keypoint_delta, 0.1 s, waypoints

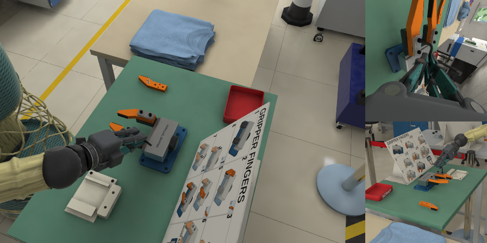R -112 665 430, 57 49 66, 32 -87 37, 4. Camera 787, 2 81 59, 100 -2 0

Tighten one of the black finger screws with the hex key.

R485500507520498481520506475
